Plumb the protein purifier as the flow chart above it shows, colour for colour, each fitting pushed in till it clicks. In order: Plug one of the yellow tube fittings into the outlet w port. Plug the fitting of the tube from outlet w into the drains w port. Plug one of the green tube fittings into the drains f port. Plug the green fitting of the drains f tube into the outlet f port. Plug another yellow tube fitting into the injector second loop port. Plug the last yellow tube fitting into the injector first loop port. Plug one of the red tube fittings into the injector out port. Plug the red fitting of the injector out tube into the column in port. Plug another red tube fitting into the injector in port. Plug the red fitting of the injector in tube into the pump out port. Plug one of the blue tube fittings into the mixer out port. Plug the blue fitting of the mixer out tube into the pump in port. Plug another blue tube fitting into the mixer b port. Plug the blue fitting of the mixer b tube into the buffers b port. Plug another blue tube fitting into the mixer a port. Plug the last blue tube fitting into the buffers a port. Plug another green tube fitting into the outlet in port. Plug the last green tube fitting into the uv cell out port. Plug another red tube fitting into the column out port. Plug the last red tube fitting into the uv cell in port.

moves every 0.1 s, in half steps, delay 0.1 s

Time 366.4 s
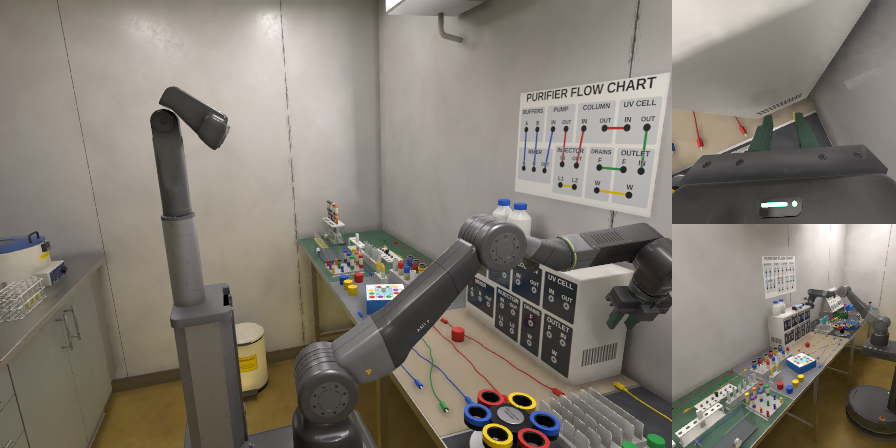C514 R670628472503587550600501493032e574558440

R528594510
R513592506
R503580503
R498562499
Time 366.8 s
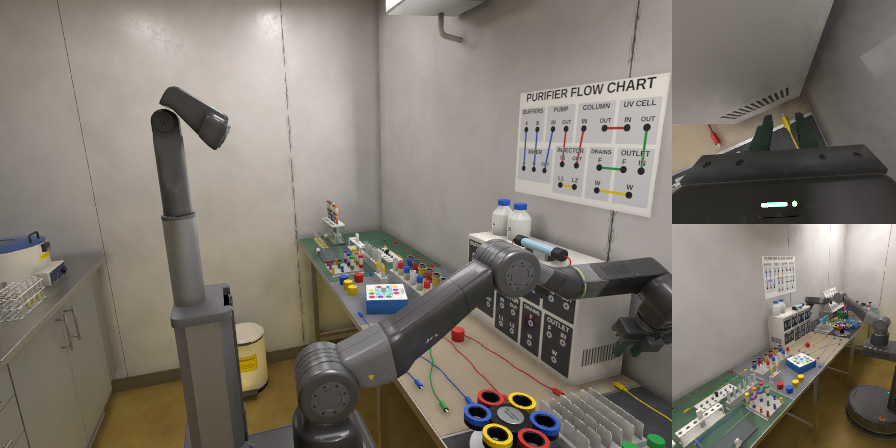C514 R676648474503587550600501493032e583572442

R498538499
R498516499
R498506499
hold
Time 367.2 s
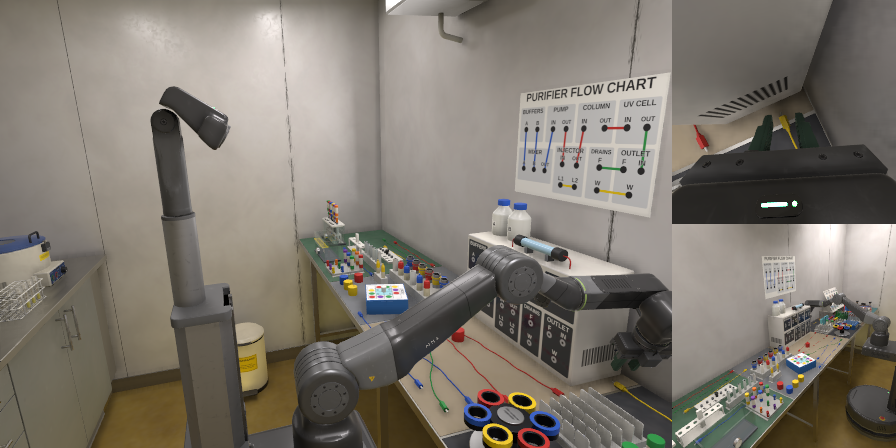C514 R676656474503587550600500493032e584576442

hold
hold
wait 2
R495496503
hold
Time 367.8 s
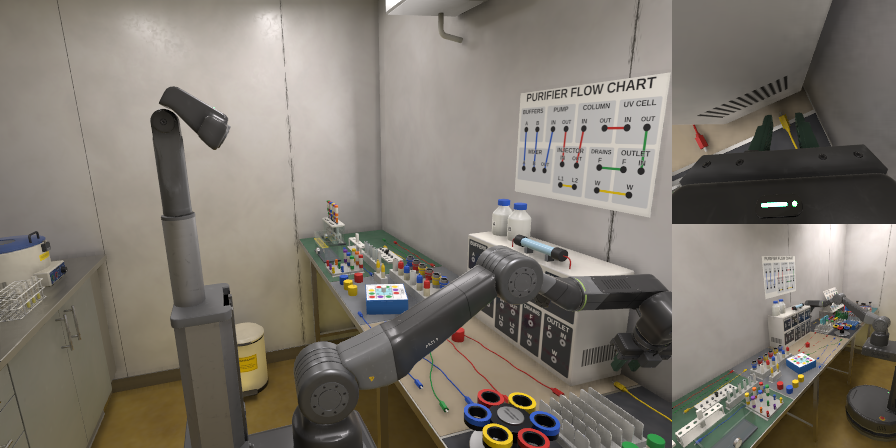C514 R676656474503587550600500493032e584576442

hold
hold
R498512499
R498528499
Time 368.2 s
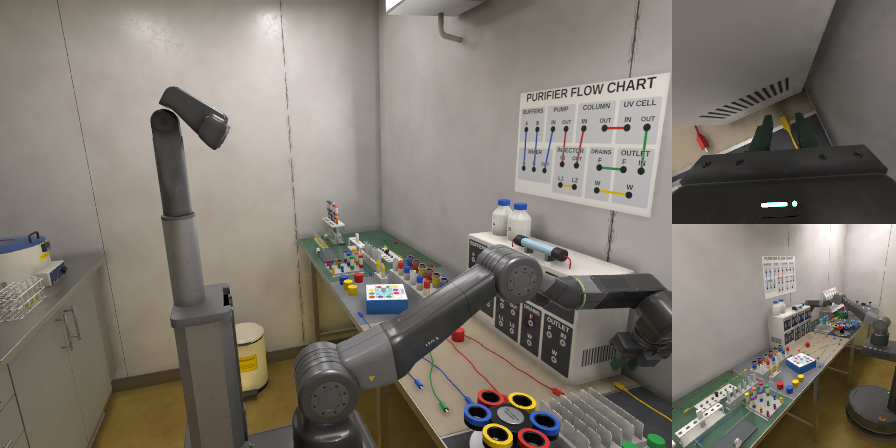C514 R676656474503587550600500493032e584576442

R496542499
R496548499501498498500
R496544499
R498536501
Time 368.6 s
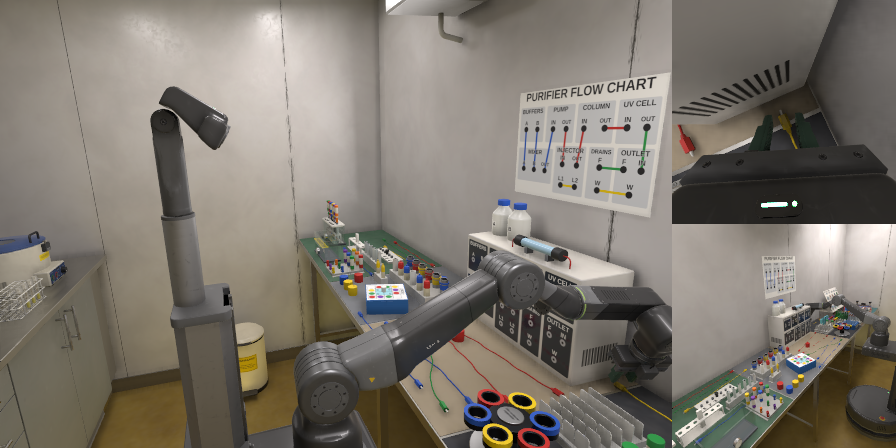C514 R675665474503586550600500494032e586579442

R498520501
R498510501
hold
R498500499
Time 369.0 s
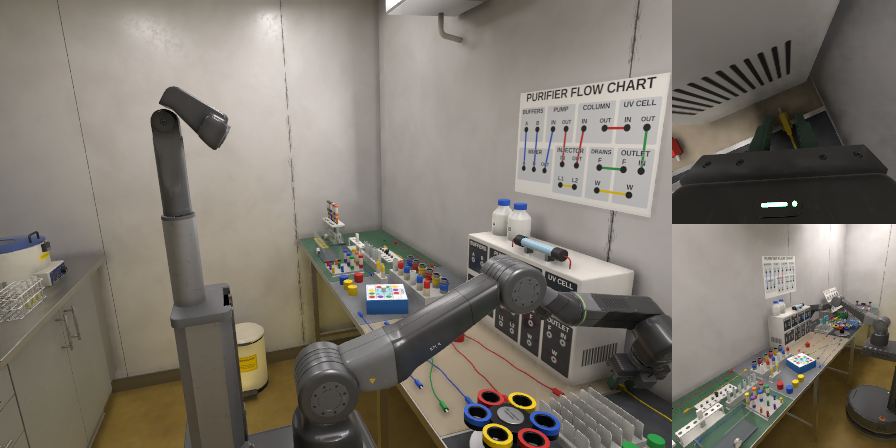C514 R675670474504586550600500494032e587582443

R498500499500500500468
hold
hold
hold
hold
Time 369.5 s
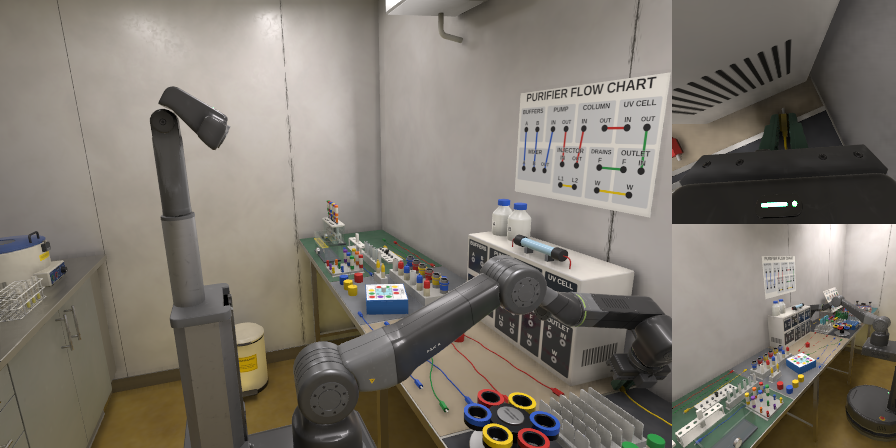C514 R675670474503586550600500494013e587582443

hold
R498500499498502499505
hold
R497500495
R496500491499500502500
R496500491
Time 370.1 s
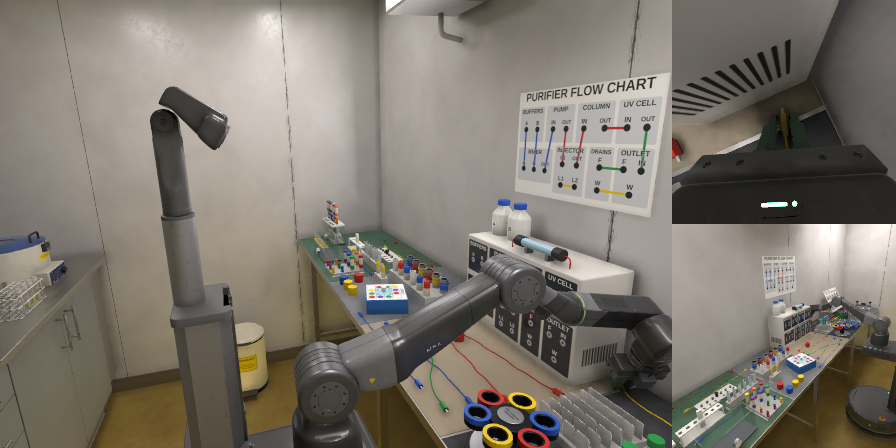C514 R675670474504587550600499493018e587581443

hold
hold
R499500498498500499482
hold
R498500499500500500500
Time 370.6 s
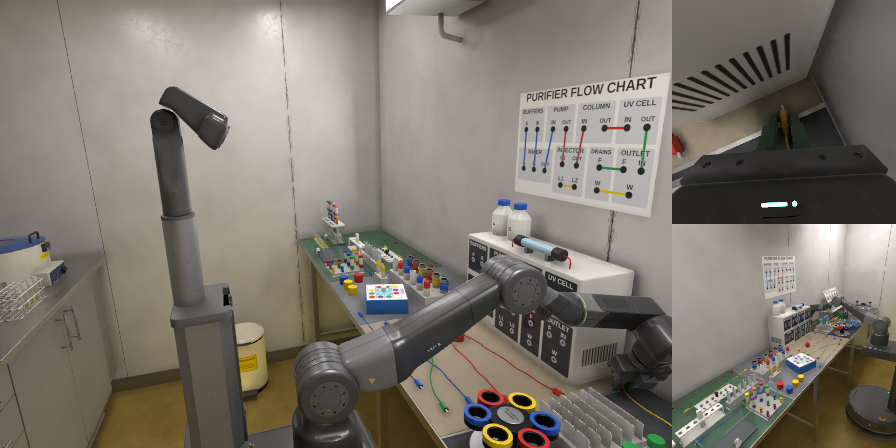C514 R675670473503587550600500493018e587581442

hold
hold
hold
hold
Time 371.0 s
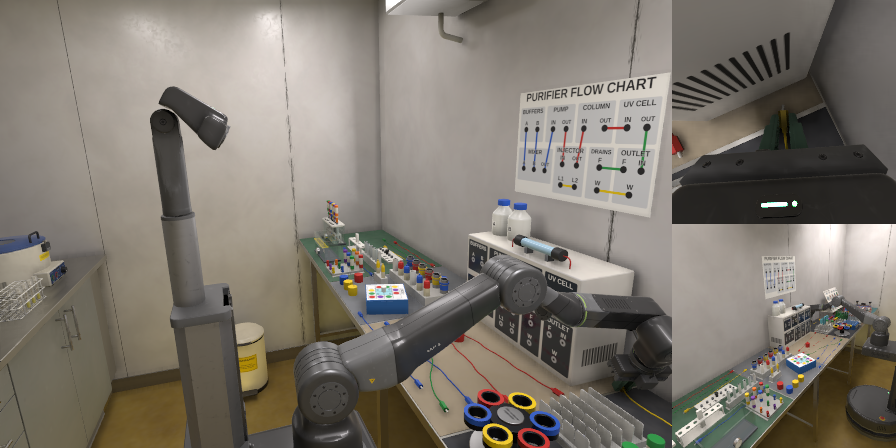C514 R675670473503587550600500493013e587582442

hold
R498488499
R498472499
R498448499
R498430499
R498414499
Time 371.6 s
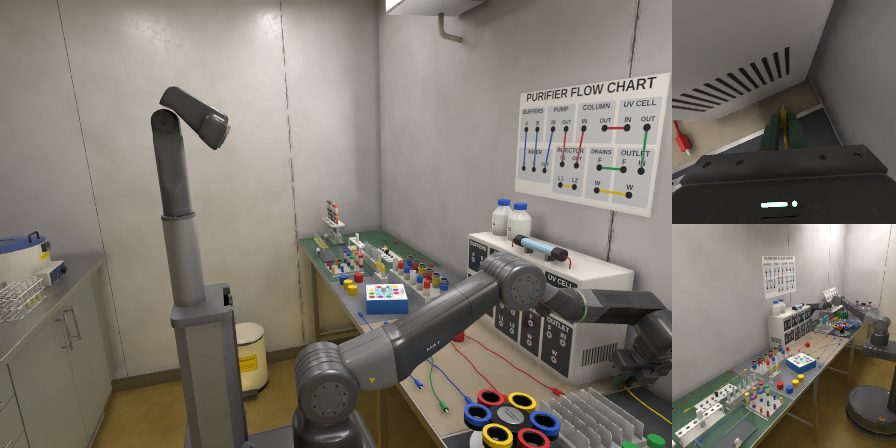C514 R675664473503587550600500493013e586579442

R498406501
R498398499500502500500
R499394496502508499500
R500394484506518500500
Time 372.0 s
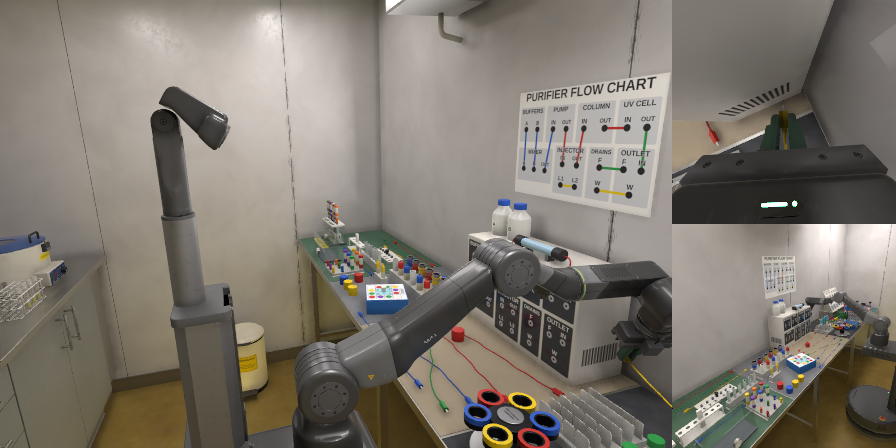C514 R675645473504587550600500492011e582571441

R503394474511528499500
R506394464516538496500
R508394457516548494500
R511394453517552492500
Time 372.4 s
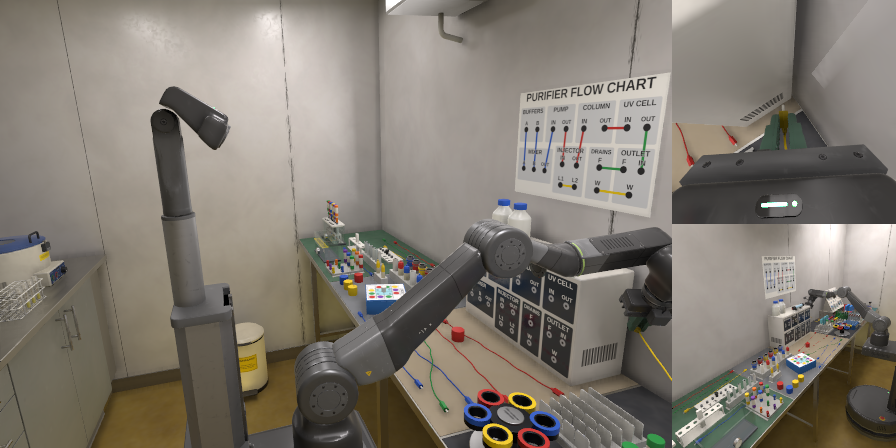C514 R676622468515583554596500473011e574558437

R511396451517554490500
R511398451516556488500
R511396451514556485500
R511396453514554485500
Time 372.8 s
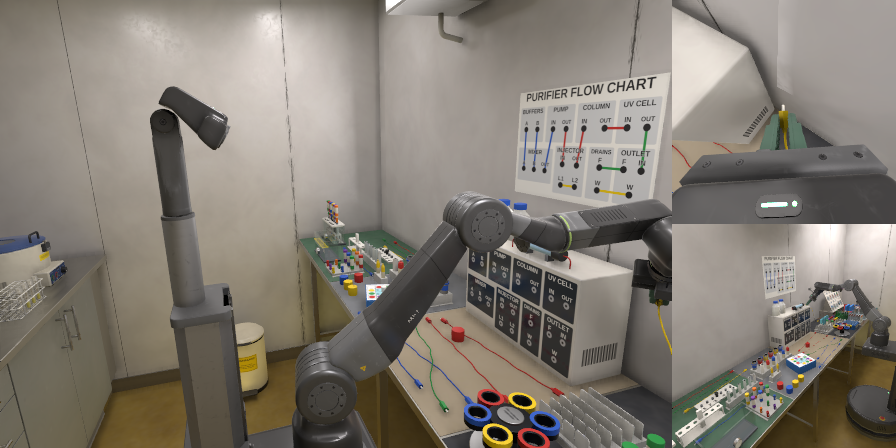C514 R679600457543574552578500437011e561543431

R511396453513554483500
R510396455509552482500
R507392458507548483500
R507388467506538485500
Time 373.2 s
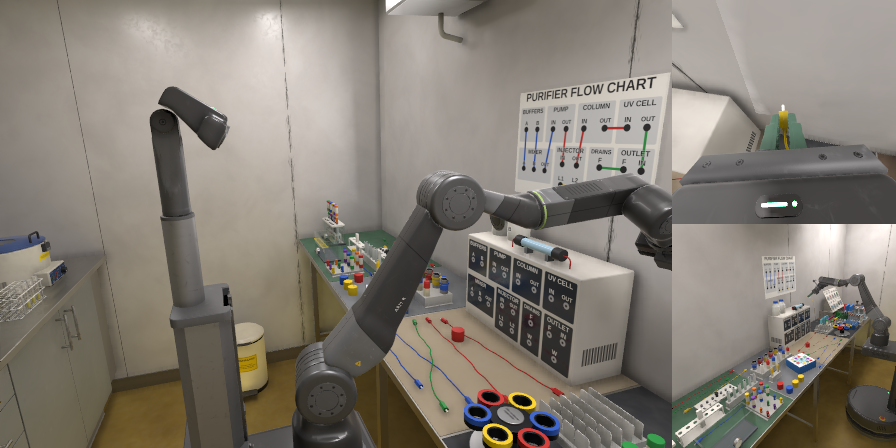C514 R683575446571562534543500410011e546531431

R505384476504528487500
R501380488503516488500
R495378495503506490500
R483386495502502492500
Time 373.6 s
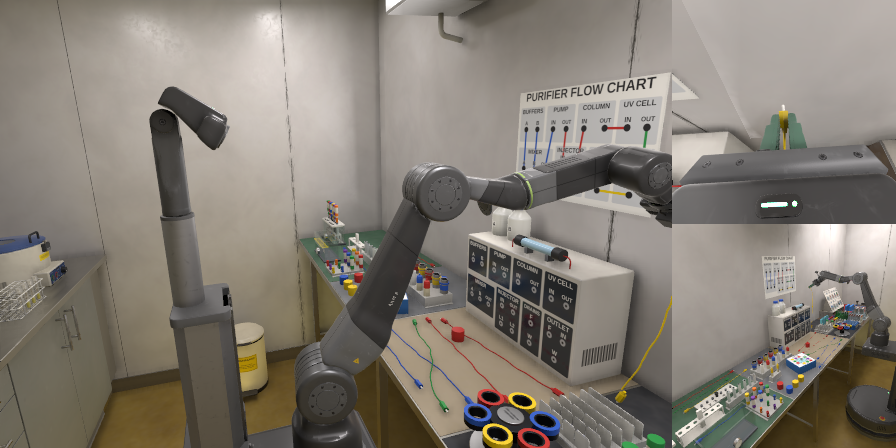C514 R684553441581555522527500404011e544529432

R465398490502500494500
R438418485502500494500
R415438478
R393454474
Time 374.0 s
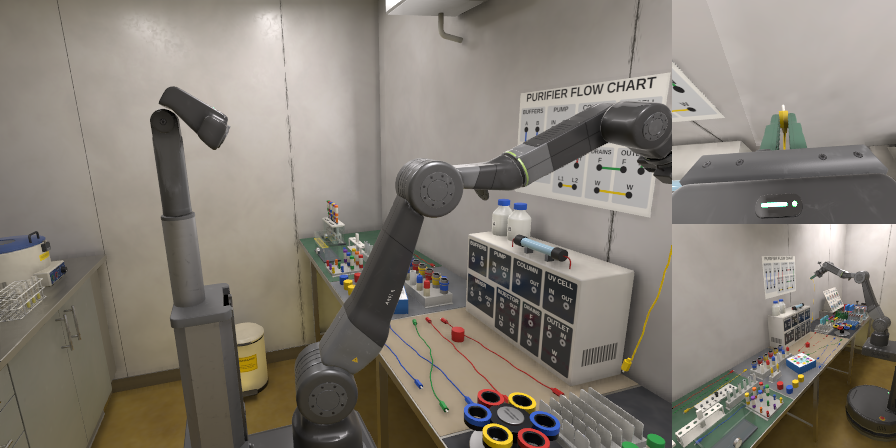C514 R677532439583550523526500403011e538526431

R385464472
R383468474
R385470480
R396476500
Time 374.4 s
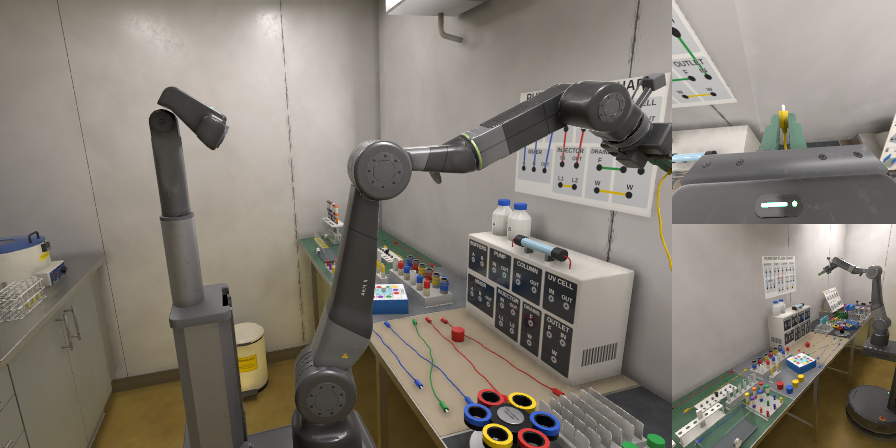C514 R654523433584549523526500403011e514517427

R410480525
R430488559
R446494591499500502500
R457498610
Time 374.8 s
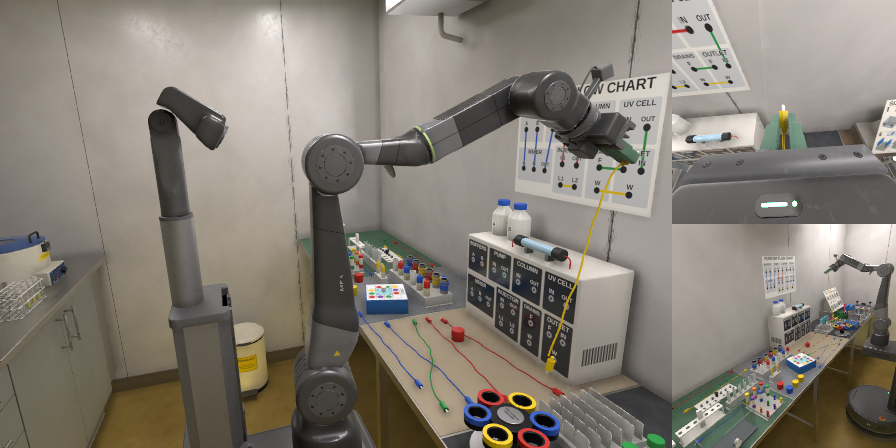C514 R634519438584550522526500403011e495514425

R463500618499498502500
R462498620499498502500
R464498621
R462500620499500502500
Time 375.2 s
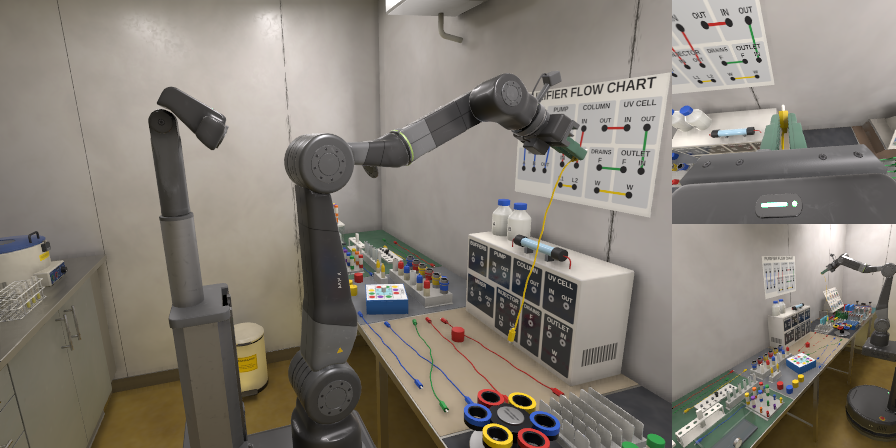C514 R625519462583551522526499403011e491514425

R464502621
R465500619
R467500611501498502500
R470500593
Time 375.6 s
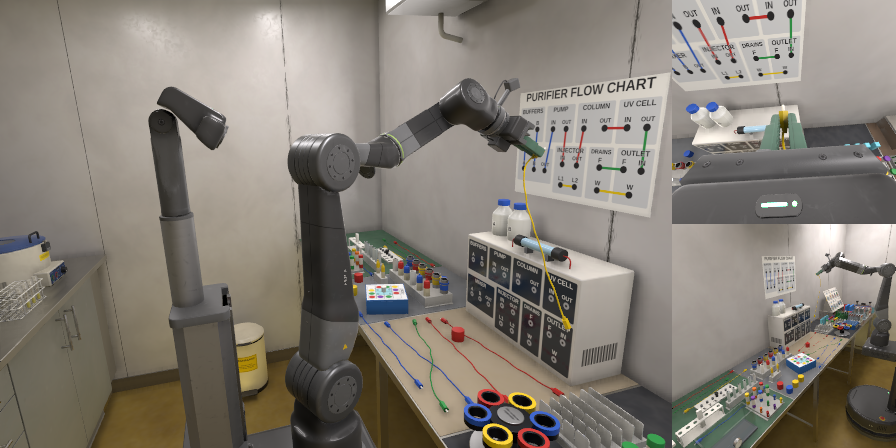C514 R617519488583552521525499403011e494514429

R476500572
R486498544
R492498521
hold
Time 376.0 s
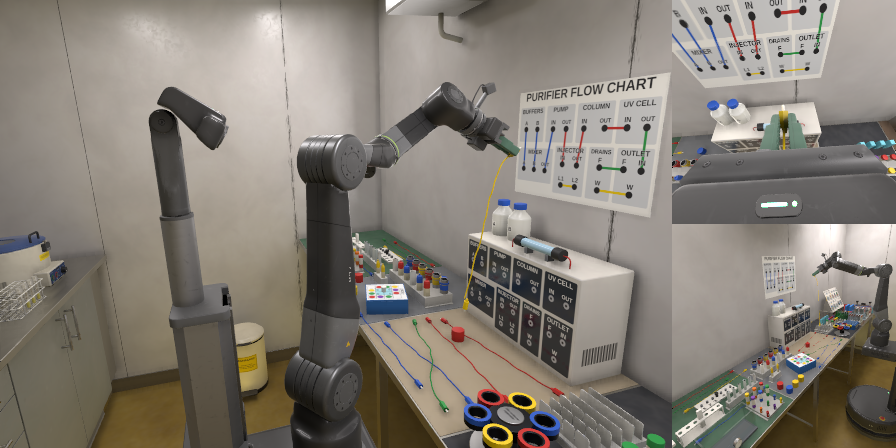C514 R612519505582553522526500403011e498515435

hold
hold
hold
hold
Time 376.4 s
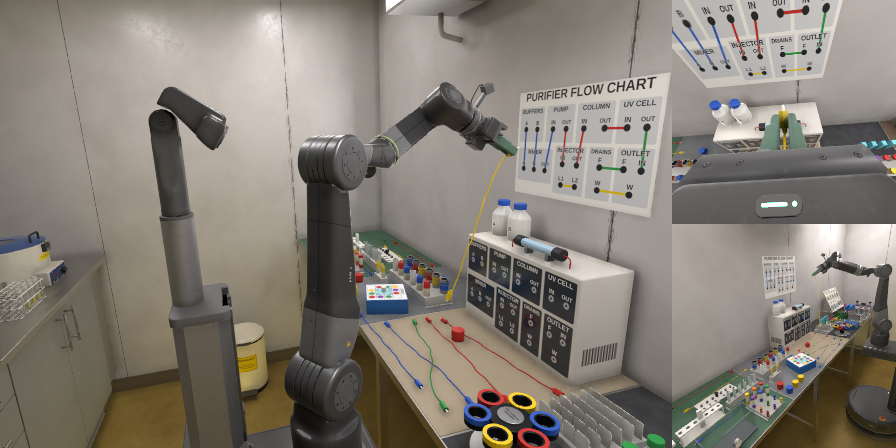C514 R612519505582553522526500403011e497515435

R501500496
hold
hold
hold
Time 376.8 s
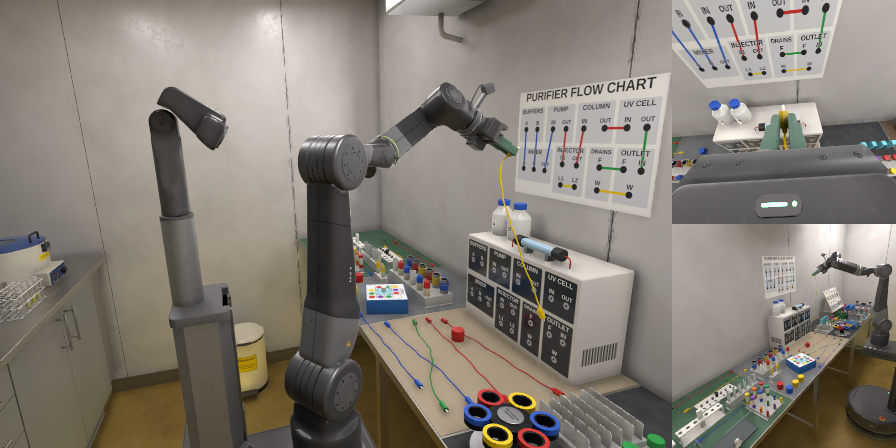C514 R612519505582553522526500403011e498515435

hold
hold
hold
hold
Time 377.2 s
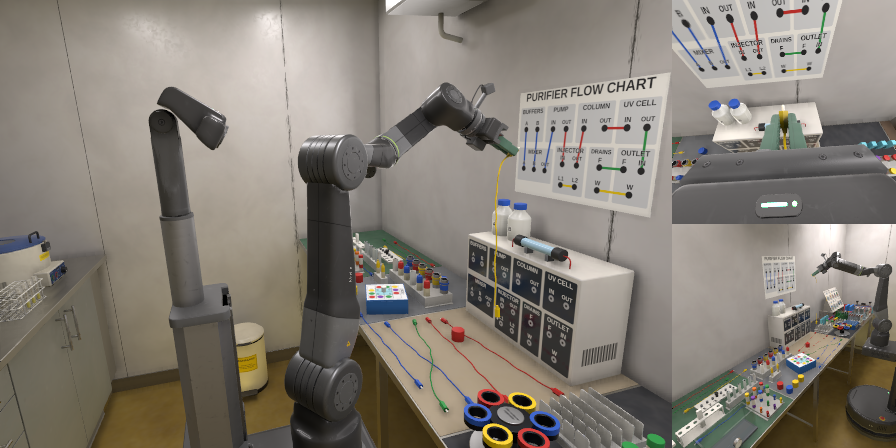C514 R612519505582553522526500403011e498515435

hold
hold
hold
R499504498
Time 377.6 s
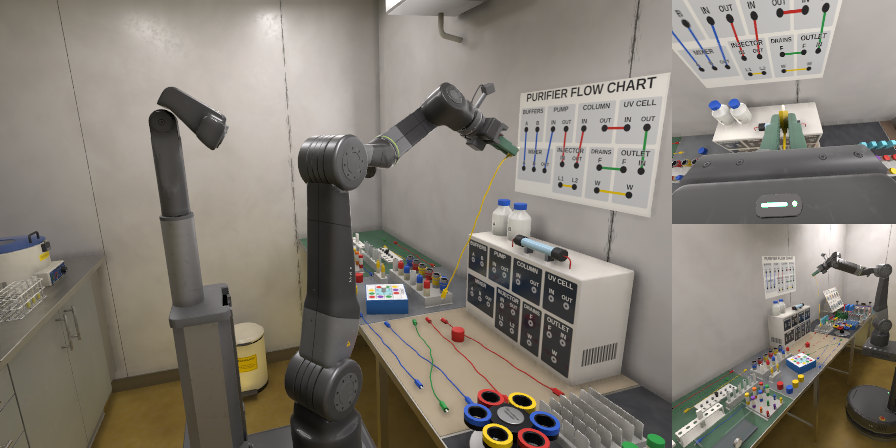C514 R612519505582553522526500403011e498515435

R499514498e500514500
R499524498e501528502
R501534498e501540502
R499544498e500542500
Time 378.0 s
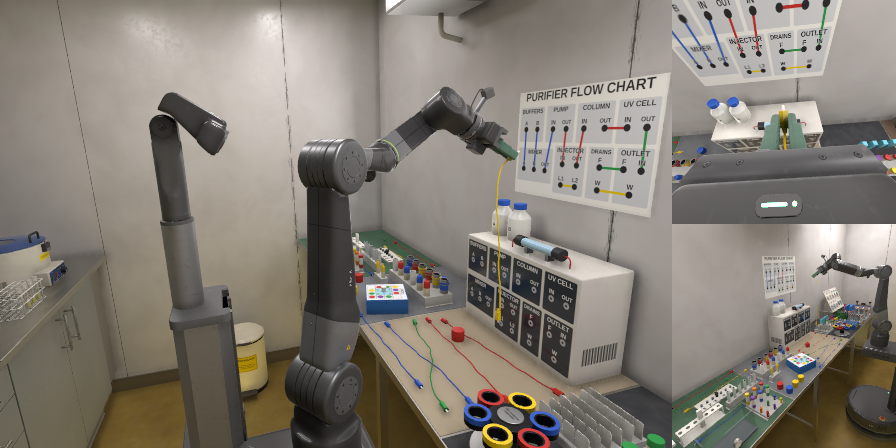C514 R612523505582553522526500403011e497520435

R499556498e499544498
R498550499e498544499
R498544499e500544500
R499542498e500544500
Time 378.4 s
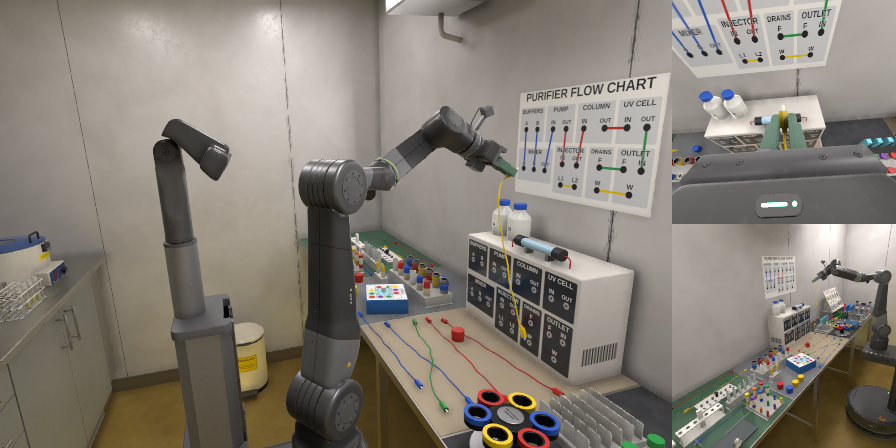C514 R612533505582553522526500403011e497527435

R499542498e500544500
R501540498e501544502
R501540498e501544502
R499544498e500544500
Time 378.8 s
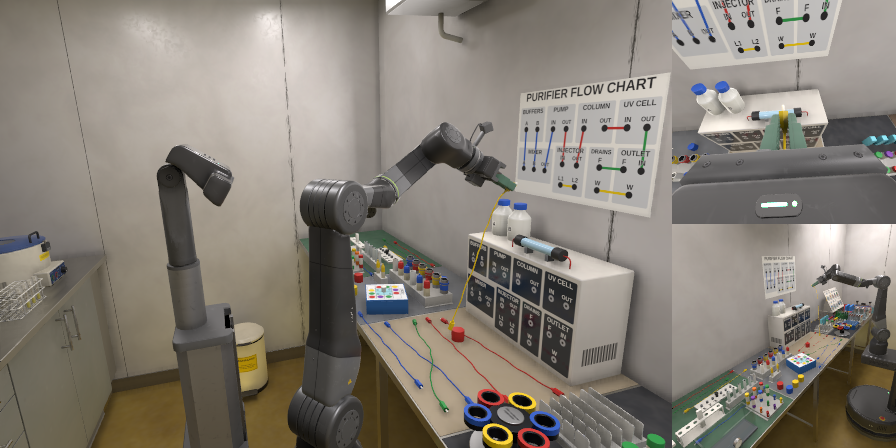C514 R612543505582553522526500403011e497537435

R499544498e500544500
R498542499e500544500
R498540499e501542502
R499540498e500542500
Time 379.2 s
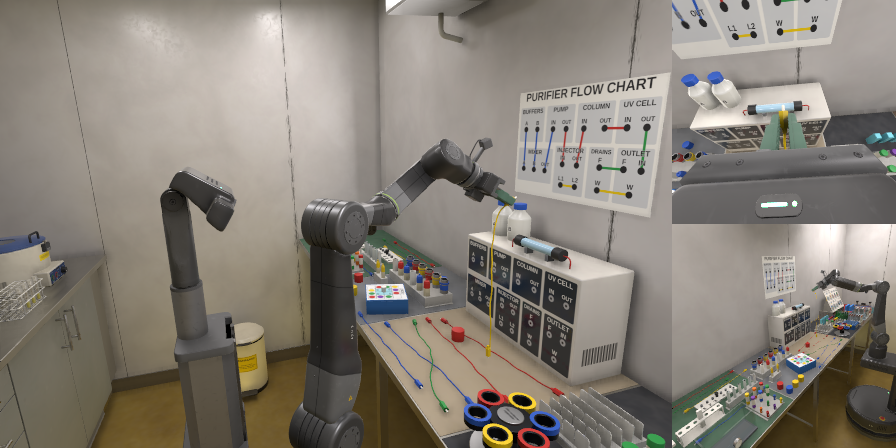C514 R612553505582553522526500403011e497548435

R499540498e502542501
R499534498e501542502
R498522499e503536505
hold
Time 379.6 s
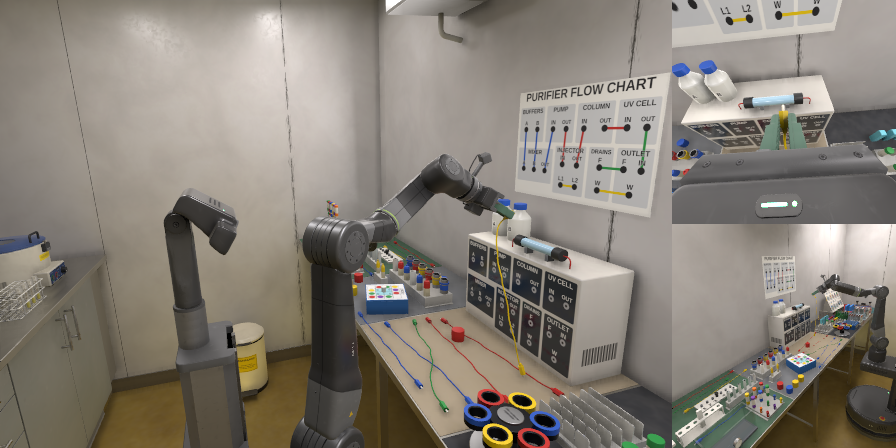C514 R612561505582553522526500403011e497555435

R501500498
hold
hold
hold
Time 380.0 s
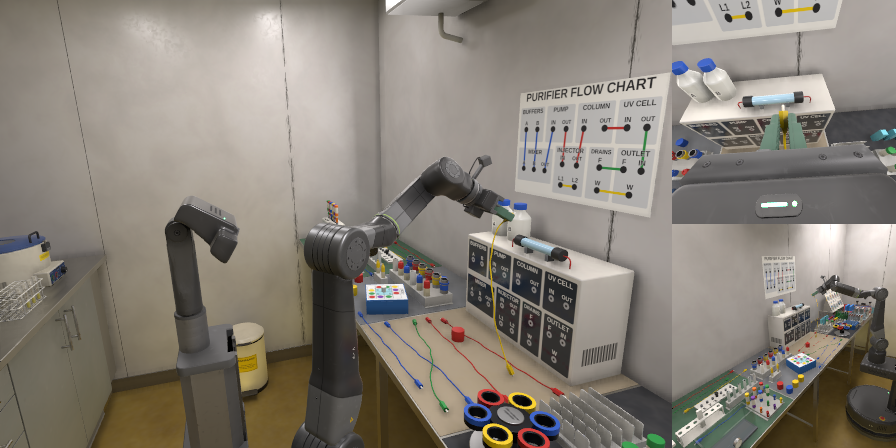C514 R612562505582553522526500404011e498558435

hold
hold
R499516498
R500534494499500502500
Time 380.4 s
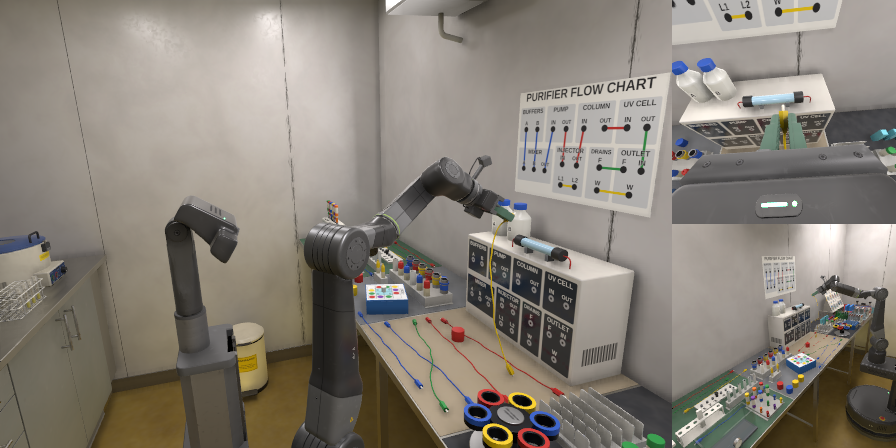C514 R612562505582553522526500403011e498557435

R502554484499500504500
R506568472498500506500
R510576457497500510500
R511578445497500512500
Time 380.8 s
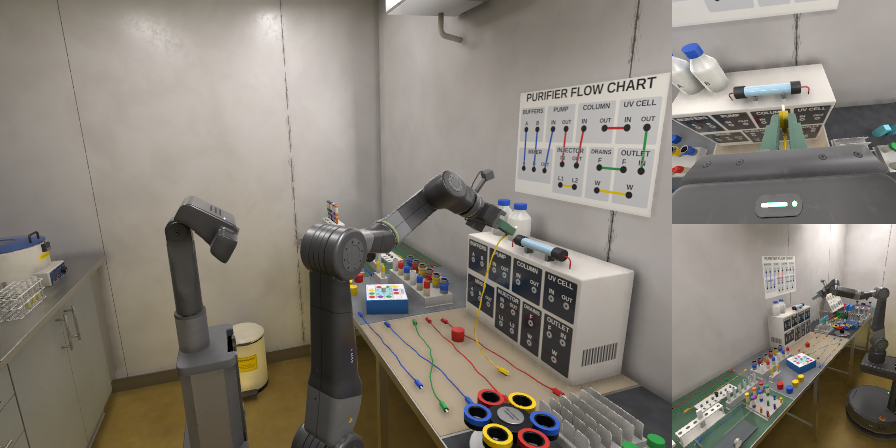C514 R613575501580556522526500404011e495557432

R514576435496502513500
R515576431496502515500
R517574432495500517500
R518574436495500517500
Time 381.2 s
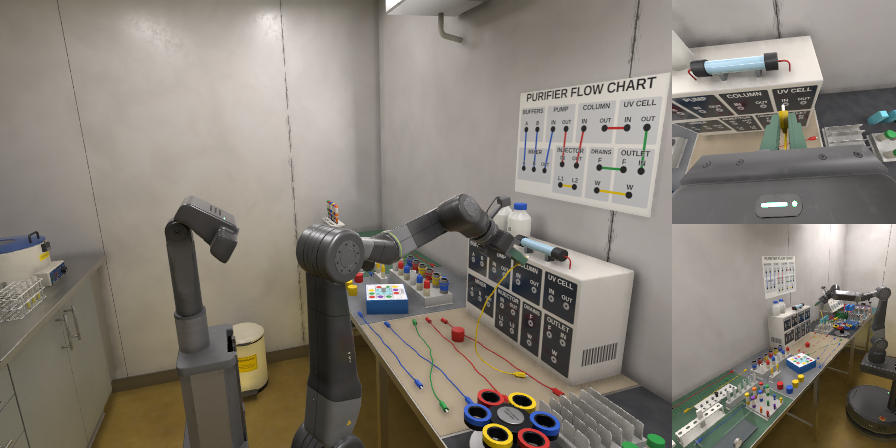C514 R616589489575563520526500403011e494557429

R519576453495500519500
R518582472494500523500
R518592495493500525500
R517602513494500523500
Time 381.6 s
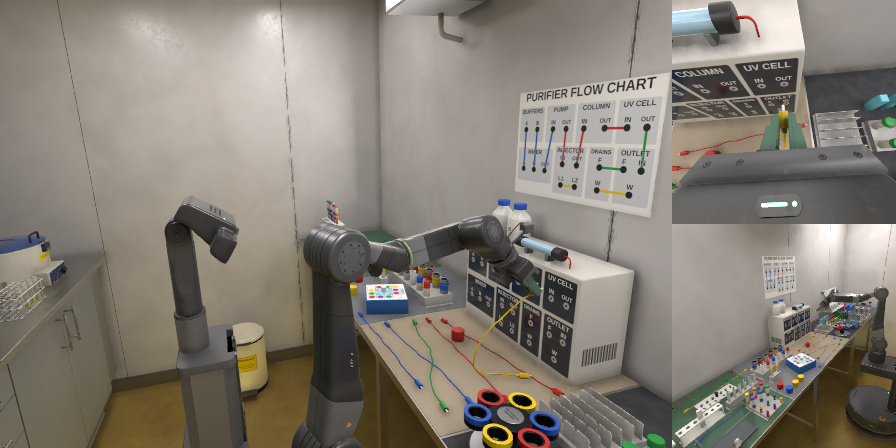C514 R620606479565574517526500403011e499557431

R513614520495500517500
R509622521496502513500
R506624516497500512500
R508622517499500510500
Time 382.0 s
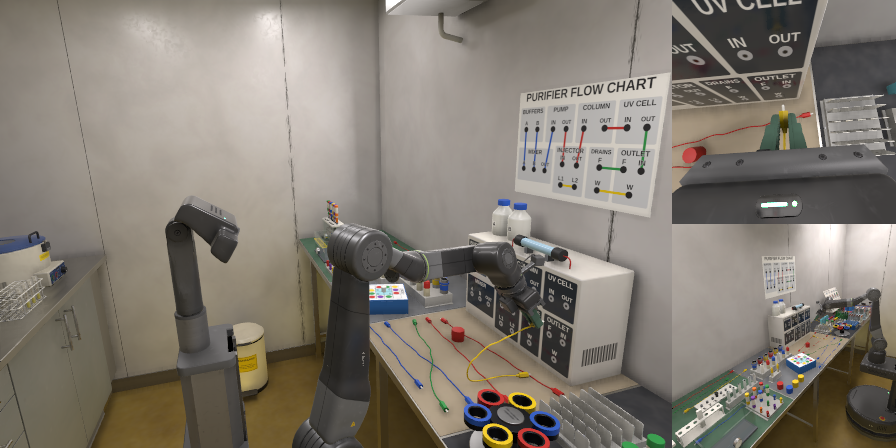C514 R624630483554583514526499403011e510560439

R513608514500500506500
R517588513499500504500
R520560510499500504500
R521536508
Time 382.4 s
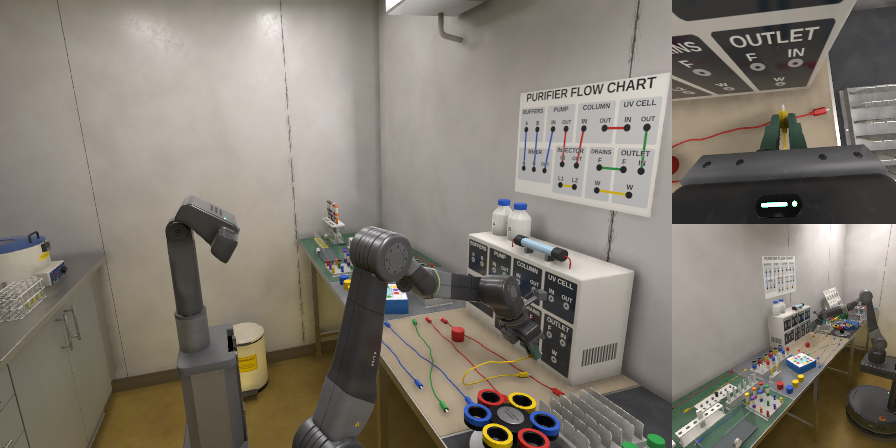C514 R627656487549586513526500403011e523565448

R513516504
R506506500
hold
hold
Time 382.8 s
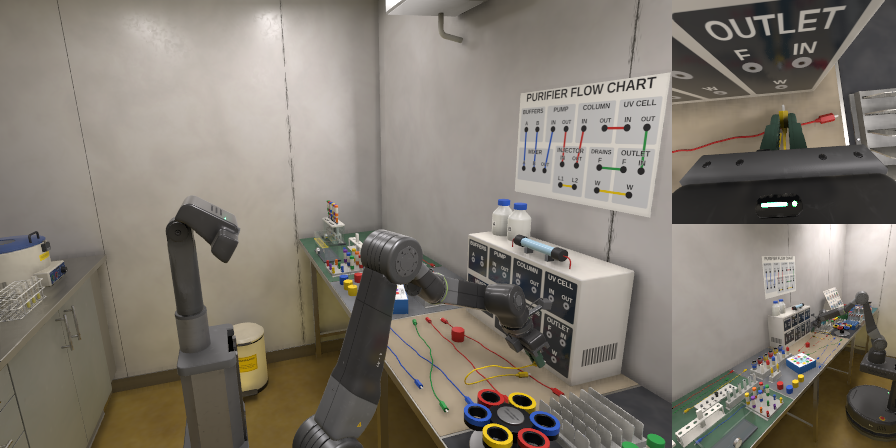C514 R630659487548587513526500403011e526566449

hold
hold
hold
R498498499
hold
hold
R498498499
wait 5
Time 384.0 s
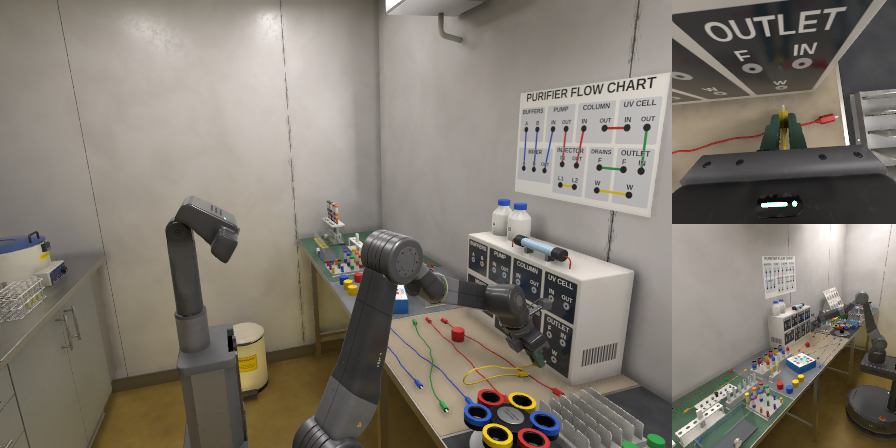C514 R630660488548587513526500403011e526566449

hold
hold
hold
hold
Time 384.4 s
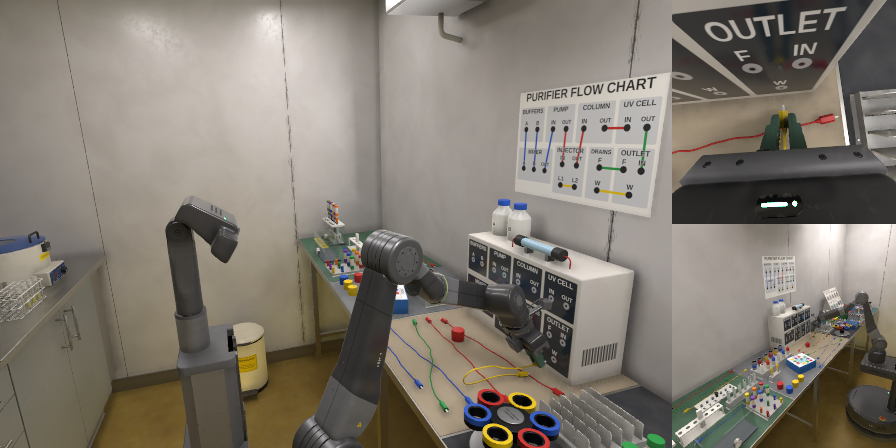C514 R630660488548587513526500403011e526566449

R508498502498498506500
R517496505497496512500
R522498504
R520498503
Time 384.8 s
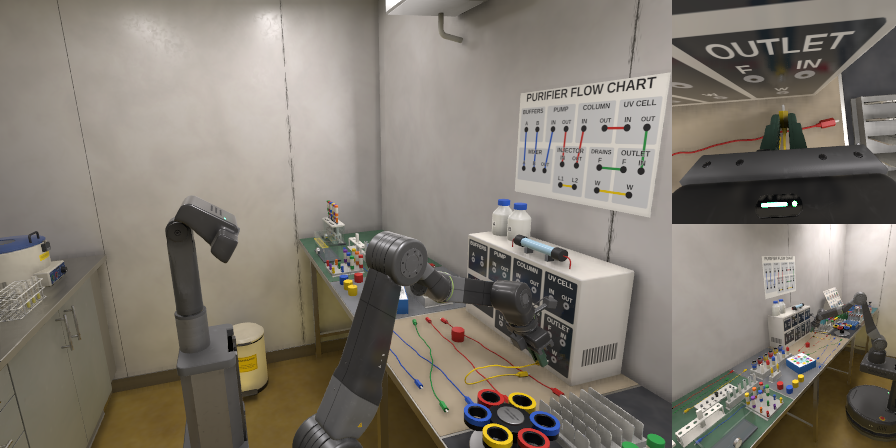C514 R633659488544589512527500404011e528568450

R517498505500500500500
R517496505
R513498504
R512500503501500498500
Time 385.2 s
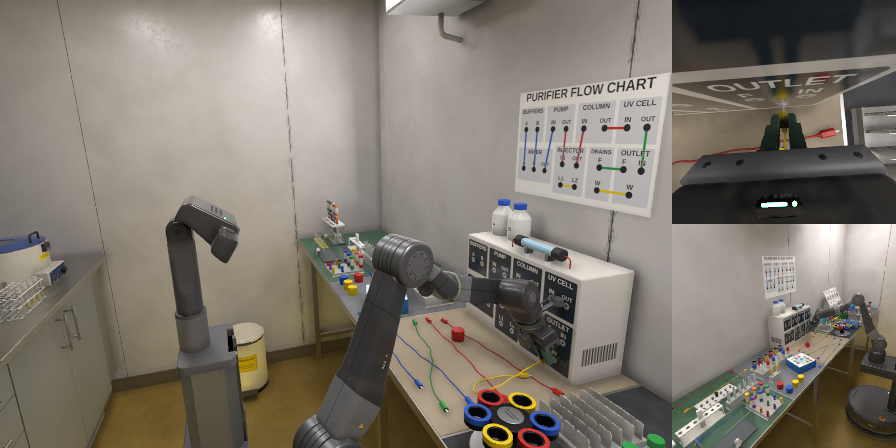C514 R637659489543590512527500404011e532570452

R515500504
R517500505
R521502506504500495500
R525502507
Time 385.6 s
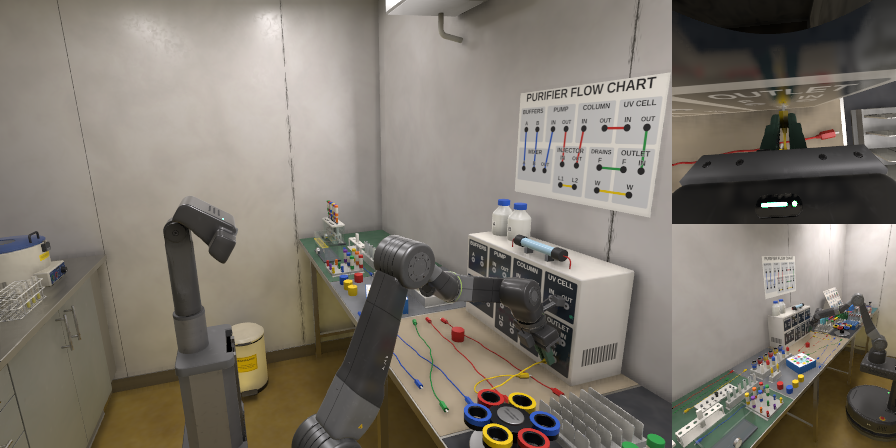C514 R637659490542590512527500404011e534571452

R529502508
R533502509502500492500
hold
R525502507
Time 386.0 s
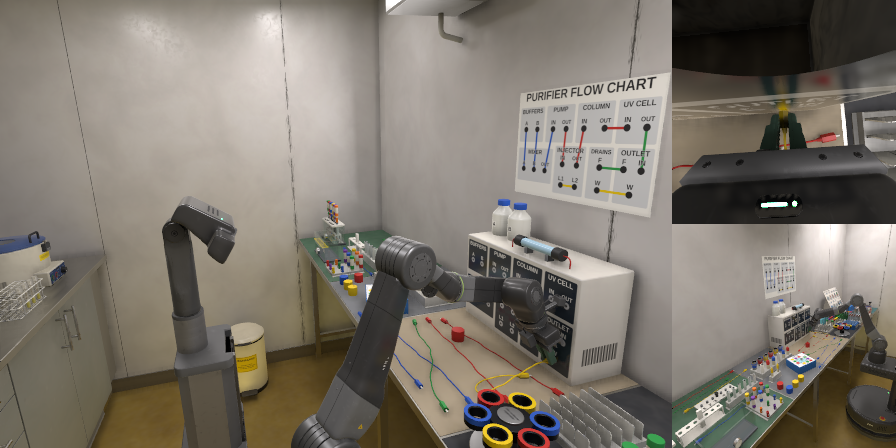C514 R638659490542590512527500404011e535572453

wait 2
R512502503
R500502500502500492512
R498502499
R498500499
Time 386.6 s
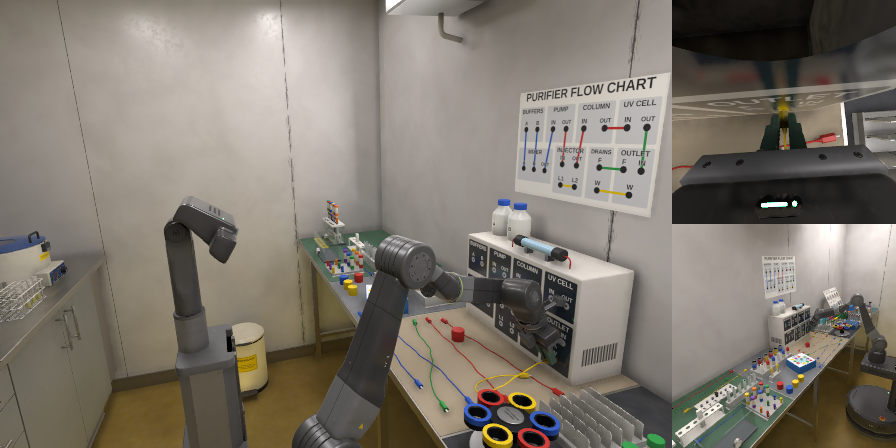C514 R638659490544589512527500404011e534571452

hold
hold
hold
hold
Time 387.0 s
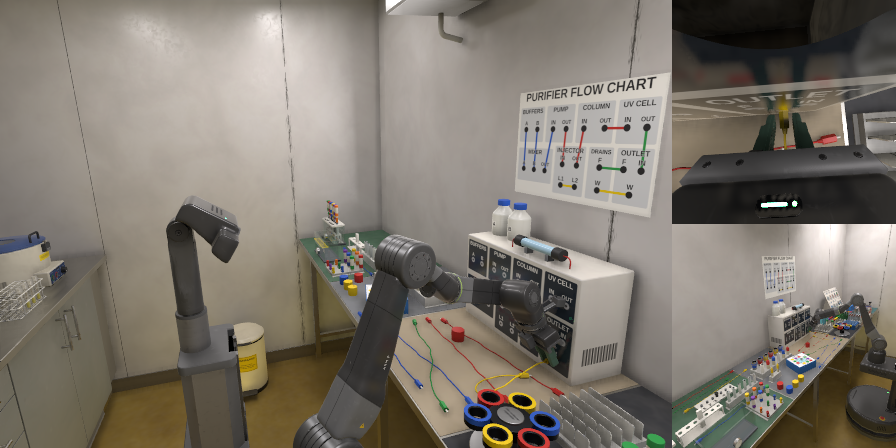C514 R639660490545588512527500404023e533570452

hold
hold
hold
R493490496
